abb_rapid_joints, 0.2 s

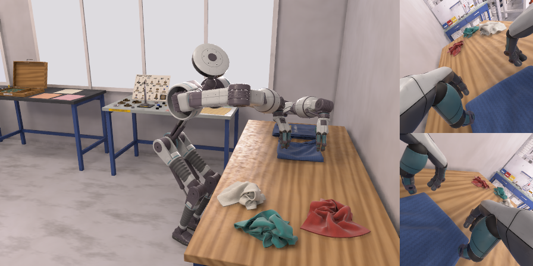R joints 139 16 -107 110 77 -101 140, 673 41 892, -2 2 -100, 65 -76 -3, 47, tips 22 24 153, 30 91 154, 6 91 154. L joints 104 35 -58 80 86 -76 -28, 865 120 892, -2 3 -100, -41 91 3, 46, tips 22 -25 153, 30 -91 155, 6 -92 155. Torso joints 322. Base. Camera 1344 -1816 1587, -54 78 -31, 82 57 0
T_ROB_R: MoveAbsJ [139.3,16.4,-107.3,109.5,77.2,-100.6,139.9], vmax, fine, tool0;
T_ROB_R: g_MoveTo 46.6;
T_ROB_R: Set_thumb [21.6,24.3,152.8];
T_ROB_R: Set_index [30.0,91.4,154.4];
T_ROB_R: Set_middle [5.7,91.3,154.1];
T_ROB_L: MoveAbsJ [104.1,35.1,-57.6,80.3,86.2,-75.5,-27.8], vmax, fine, tool0;
T_ROB_L: g_MoveTo 46.1;
T_ROB_L: Set_thumb [21.6,-24.9,153.2];
T_ROB_L: Set_index [29.6,-91.1,154.6];
T_ROB_L: Set_middle [5.5,-91.7,154.6];
Set_torso [321.6];
Set_base [0.0,0.0,0.0];

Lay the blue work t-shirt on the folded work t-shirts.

T_ROB_R: MoveAbsJ [138.2,16.3,-108.7,108.3,77.8,-100.7,143.6], vmax, fine, tool0;
T_ROB_R: g_MoveTo 46.2;
T_ROB_R: Set_thumb [21.8,24.3,152.8];
T_ROB_R: Set_index [30.0,91.4,154.3];
T_ROB_R: Set_middle [5.7,91.7,154.2];
T_ROB_L: MoveAbsJ [103.2,34.2,-58.2,79.7,85.2,-74.3,-28.5], vmax, fine, tool0;
T_ROB_L: Set_thumb [21.8,-24.5,153.2];
T_ROB_L: Set_index [29.6,-91.3,154.7];
T_ROB_L: Set_middle [5.5,-91.3,154.2];
Set_base [-0.1,0.0,0.0];
